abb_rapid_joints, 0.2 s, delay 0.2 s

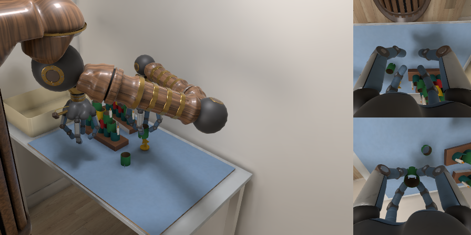R joints 46 70 -99 122 69 -93 47, 533 -124 232, 0 0 -100, 87 50 -1, 42, tips 0 -31 178, 30 0 178, 0 30 178, -31 0 178. L joints 42 72 -120 138 56 -85 56, 367 88 168, 0 0 -100, -69 73 0, 53, tips 0 36 179, 36 0 178, 0 -36 179, -36 0 178. Torso joints 449. Base. Camera -380 -985 1021, 69 52 -50, 63 -77 7
T_ROB_R: MoveAbsJ [46.3,70.3,-99.2,122.3,68.5,-93.3,47.0], vmax, fine, tool0;
T_ROB_R: g_MoveTo 41.6;
T_ROB_R: Set_thumb [0.0,-30.9,178.4];
T_ROB_R: Set_index [29.5,0.1,178.1];
T_ROB_R: Set_middle [0.2,30.3,178.0];
T_ROB_R: Set_ring [-30.8,-0.1,178.1];
T_ROB_L: MoveAbsJ [42.0,72.3,-119.6,138.1,55.9,-85.1,56.0], vmax, fine, tool0;
T_ROB_L: g_MoveTo 52.6;
T_ROB_L: Set_thumb [0.0,36.4,178.8];
T_ROB_L: Set_index [35.7,0.2,178.3];
T_ROB_L: Set_middle [0.1,-35.8,178.6];
T_ROB_L: Set_ring [-35.8,0.3,178.2];
Set_torso [448.8];
Set_base [0.0,0.0,0.0];

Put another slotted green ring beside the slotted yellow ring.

T_ROB_R: MoveAbsJ [33.0,71.1,-93.9,117.1,71.0,-95.0,49.5], vmax, fine, tool0;
T_ROB_R: g_MoveTo 27.1;
T_ROB_R: Set_thumb [0.0,-28.4,177.2];
T_ROB_R: Set_index [23.5,0.1,176.3];
T_ROB_R: Set_middle [0.2,25.2,175.9];
T_ROB_R: Set_ring [-24.8,-0.1,176.0];
T_ROB_L: MoveAbsJ [41.4,69.7,-123.7,137.6,51.5,-84.7,57.8], vmax, fine, tool0;
T_ROB_L: g_MoveTo 56.0;
T_ROB_L: Set_thumb [0.0,37.8,178.8];
T_ROB_L: Set_index [38.3,0.2,178.4];
T_ROB_L: Set_middle [0.1,-38.1,178.7];
T_ROB_L: Set_ring [-38.1,0.3,178.3];
Set_base [0.0,-0.1,0.0];
